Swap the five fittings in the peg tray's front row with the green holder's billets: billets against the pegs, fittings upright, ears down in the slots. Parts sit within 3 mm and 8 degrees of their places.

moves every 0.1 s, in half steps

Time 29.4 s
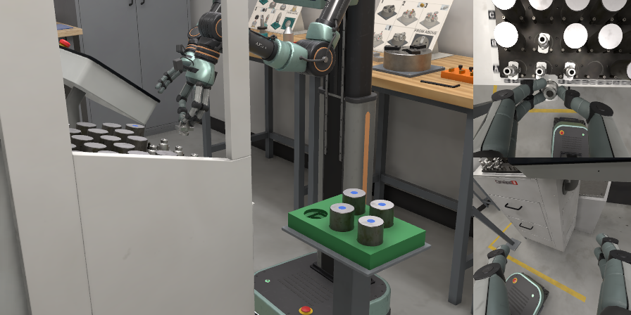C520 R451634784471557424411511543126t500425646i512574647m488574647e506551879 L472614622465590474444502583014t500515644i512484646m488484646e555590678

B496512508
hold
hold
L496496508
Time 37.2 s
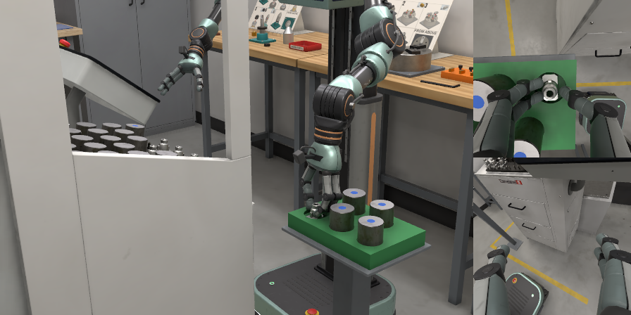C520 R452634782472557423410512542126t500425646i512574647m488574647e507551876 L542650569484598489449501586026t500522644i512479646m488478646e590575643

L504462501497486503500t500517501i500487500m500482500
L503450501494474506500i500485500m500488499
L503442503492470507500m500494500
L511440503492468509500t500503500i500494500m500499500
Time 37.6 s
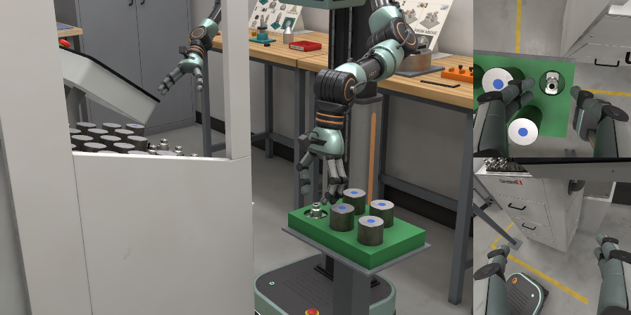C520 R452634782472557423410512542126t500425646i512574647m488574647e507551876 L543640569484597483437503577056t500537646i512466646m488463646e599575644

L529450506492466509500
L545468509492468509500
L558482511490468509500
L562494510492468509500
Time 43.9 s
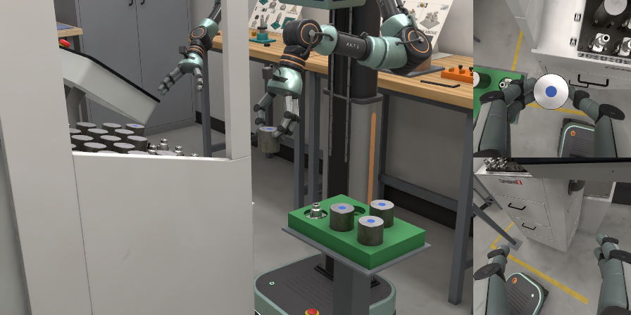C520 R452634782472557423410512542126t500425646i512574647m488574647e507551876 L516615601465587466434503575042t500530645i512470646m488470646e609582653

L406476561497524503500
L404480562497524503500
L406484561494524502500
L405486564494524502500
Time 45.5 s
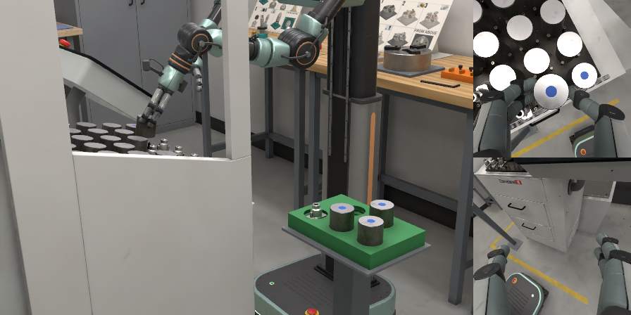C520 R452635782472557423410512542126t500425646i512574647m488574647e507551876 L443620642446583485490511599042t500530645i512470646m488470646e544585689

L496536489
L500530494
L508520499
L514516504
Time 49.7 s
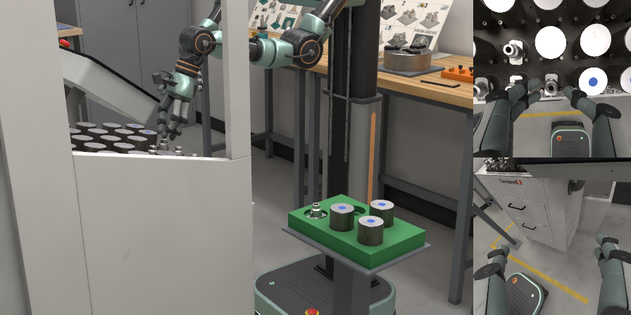C520 R452634782472557423410512542126t500425646i512574647m488574647e507551876 L455624629463590477450502587033t500526645i512475647m488476646e544583682

L496540495t500489500i500512500m500512500
L501522496i500512500
L501508497t500498499i500503499m500502499
Lt500490495i500507496m500508496
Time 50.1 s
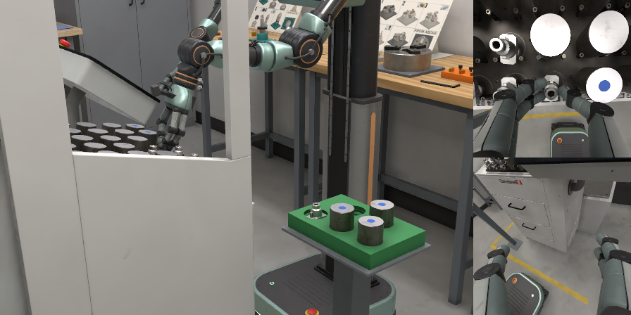C520 R452634782472557423410512542126t500425646i512574647m488574647e507551876 L454630628463590477450502587018t500519645i512484647m488483647e544583682

Lt500479490i500515493m500516493
Lt500476488i500517492m500518492
Lt500483492i500512495m500514494
Lt500482492i500514495m500516494
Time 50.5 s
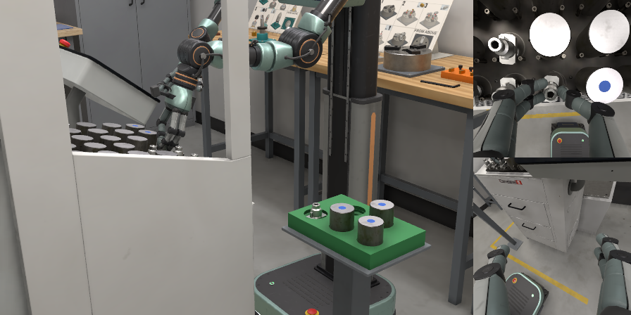C520 R452634782472557423410512542126t500425646i512574647m488574647e507551876 L454631628463590477450502587015t500516644i512485645m488483645e544583682

hold
L504494501
L507484502
L508470504
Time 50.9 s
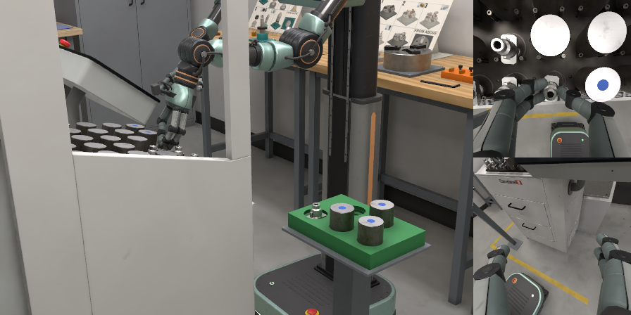C520 R452634782472557423410512542126t500425646i512574647m488574647e507551876 L454629629463590477450502587015t500516644i512485646m488483646e545583682

L511448507
L515432508
L515436508t500479490i500516493m500519493
L513450507t500476488i500519492m500521491
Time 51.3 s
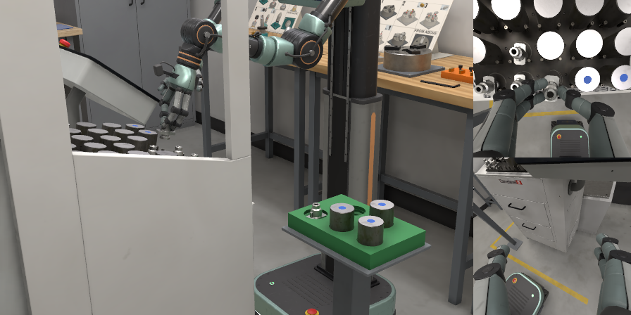C520 R452634782472557423410512542126t500425646i512574647m488574647e507551876 L457617630463590477450502587014t500516644i512485646m488484646e545584683

L507472502t500474486i500521491m500523490
hold
hold
hold
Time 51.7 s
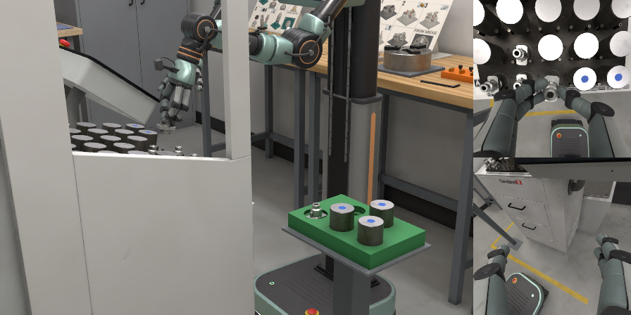C520 R452634782472557423410512542126t500425646i512574647m488574647e507551876 L457615630463590477450502587014t500516644i512486646m488484646e544584683

L520498491
L538498482
L562498470
L581500458
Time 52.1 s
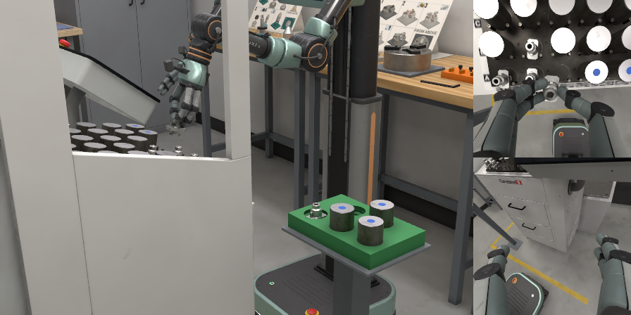C520 R452634782472557423410512542126t500425646i512574647m488574647e507551876 L465615626463590477450502587014t500516644i512486646m488484646e549586681

L595500449
L600500445
L603500447
L601500447
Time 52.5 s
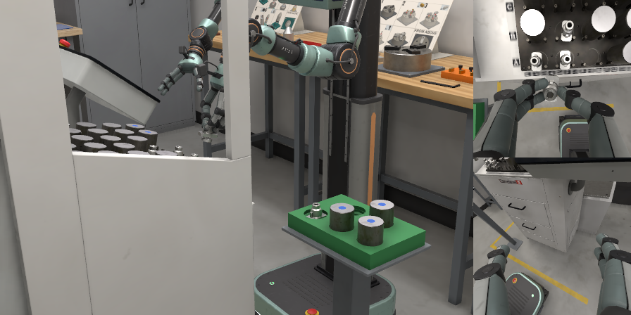C520 R452634782472557423410512542126t500425646i512574647m488574647e507551876 L486616615463590477450502587014t500516644i512486646m488484646e567591670

L599500448
L599502448
L601504447
L601506447
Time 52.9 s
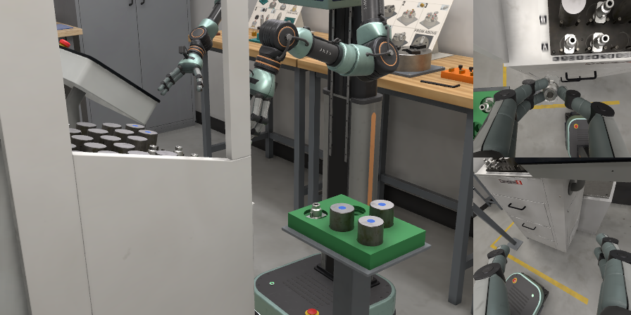C520 R452634782472557423410512542126t500425646i512574647m488574647e507551876 L506617603463590477450502587013t500516644i512486646m488484646e590588658

L601508447501498497500
L601512447503496495500
L599514448504494492500
L597516448505494490500
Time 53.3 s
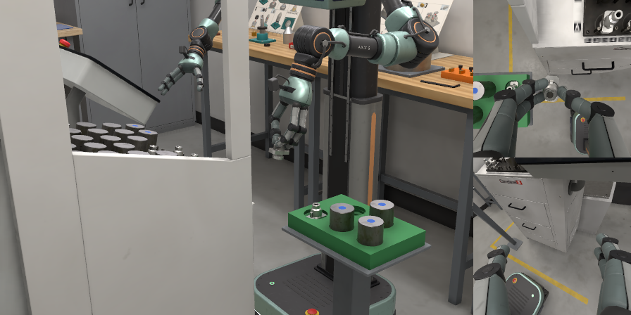C520 R452634782472557423410512542126t500425646i512574647m488574647e507551876 L527620592468592478448502585013t500516644i512486646m488484646e611576647

L597520448507494489500
L597524448507492489500
L598526450507492489500
L596528451507494489500
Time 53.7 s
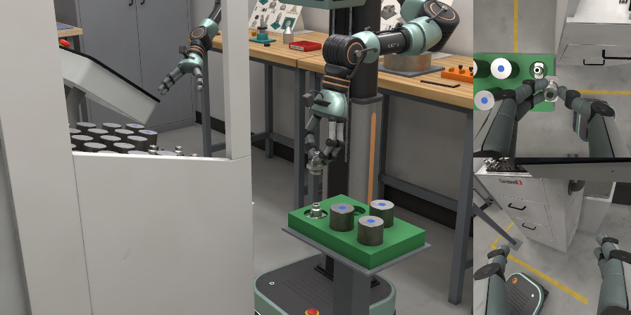C520 R452634782472557423410512542126t500425646i512574647m488574647e507551876 L547626581476595482444502583013t500516644i512486646m488484646e621565642

L592538452507494487500
L581550458505492488500
L560560471505492490500
L538562482505494490500
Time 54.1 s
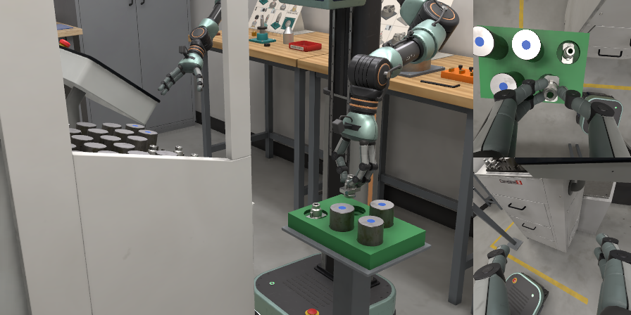C520 R452634782472557423410512542126t500425646i512574647m488574647e507551876 L562637572484598485440502580013t500516644i512486646m488484646e621565642

L517550495504496492500
L506532500
L503516503t500475487m500524489
hold
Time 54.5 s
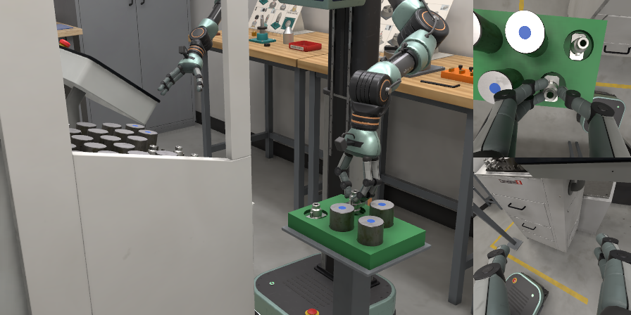C520 R452634782472557423410512542126t500425646i512574647m488574647e507551876 L563644572487598486439503579013t500516644i512486646m488484646e616570644

hold
hold
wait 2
L499496503
L499494503
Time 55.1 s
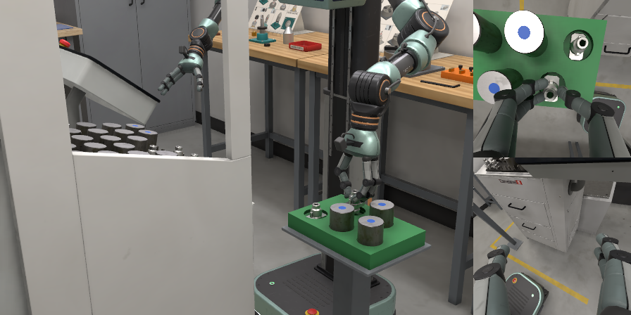C520 R452634782472557423410512542126t500425646i512574647m488574647e507551876 L563644572487598486439503579013t500516644i512486646m488484646e616570644

hold
hold
hold
L501500502
L501502502499502498500
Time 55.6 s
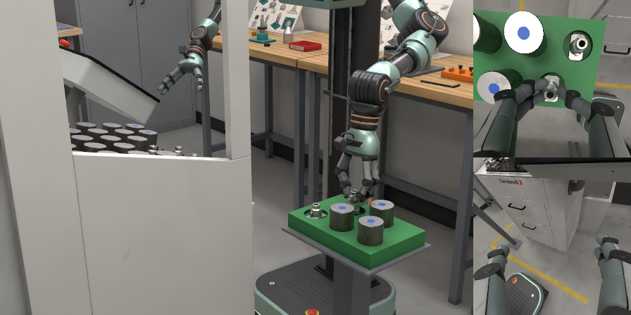C520 R452634782472557423410512542126t500425646i512574647m488574647e507551876 L563644572487598486439503579013t500516644i512486646m488484646e615570644

L501506502499504496500
L501508502
L501508502
L503508501
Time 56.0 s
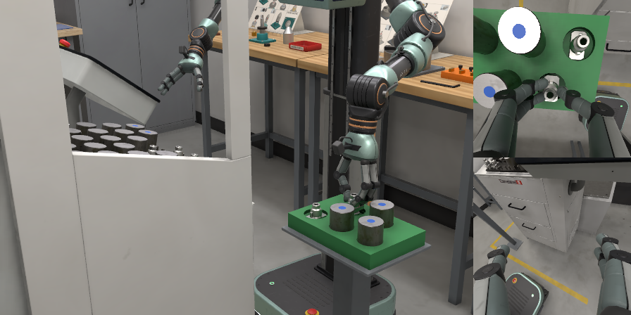C520 R452634782472557423410512542126t500425646i512574647m488574647e507551876 L563646572488598486440504580013t500516644i512486646m488484646e614571644

L503508503
L501510504
L501508502
L500508500
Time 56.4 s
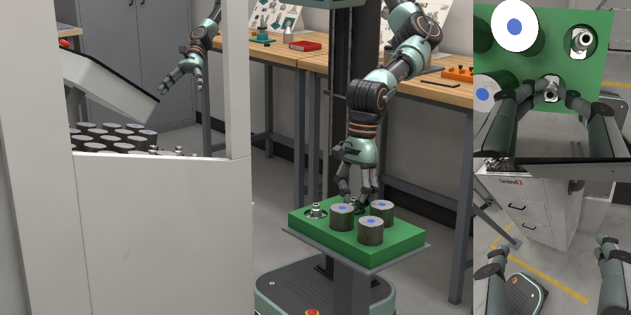C520 R452634782472557423410512542126t500425646i512574647m488574647e507551876 L563649572488598486440504580013t500516644i512486646m488484646e612573645

L503508501
L503506503
L503502501
hold
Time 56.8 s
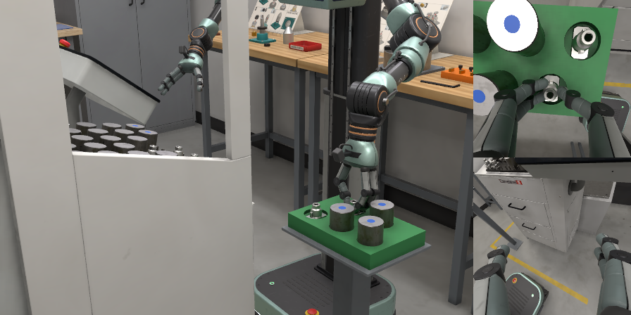C520 R452634782472557423410512542126t500425646i512574647m488574647e507551876 L563650572488598486440504580013t500516644i512486646m488484646e612573645

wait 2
Lt500486494i500511496m500514495
L501498502t500499500i500501500m500501500
Lt500501500i500499500m500499500
Lt500502500i500498500m500498500
L503498501t500503500i500497500m500497500
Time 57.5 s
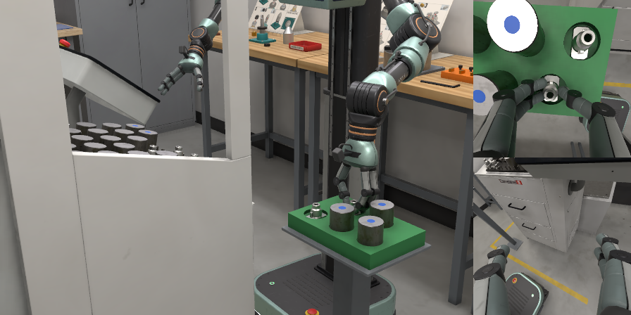C520 R452634782472557423410512542126t500425646i512574647m488574647e507551876 L563650572488598486440504580018t500518644i512484646m488481646e611573645

L503492501
L503478501499498503500
L503462501497494505500t500503500i500494500m500497500
L503442501494486508500t500512501i500486500m500488500
